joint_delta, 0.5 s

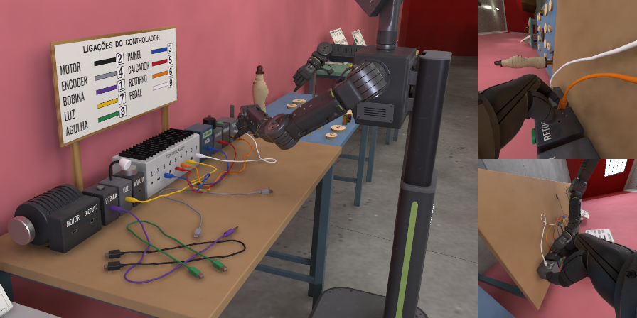R joints 118 95 -117 109 126 -57 -103, 450 -369 223, 58 5 -81, -9 100 0, 14, tips 12 21 104, 13 58 105, 6 36 62, -8 34 55, -18 33 50. L joints 51 4 -62 66 49 -37 -60, 621 -117 49, 67 -8 -74, 9 100 -2, 3, tips 13 -28 104, 13 -49 106, 5 -38 53, -8 -36 47, -19 -35 42. Torso joints 760. Base. Camera -164 1731 652, 36 -87 -33, -92 -39 2

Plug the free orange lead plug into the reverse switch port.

R500500500500500500500501t500500500i500499500m500500500r500500500l501500499 L501501500498508499495497t501489496i501510497m500500500r500500500l500500500 B500500500
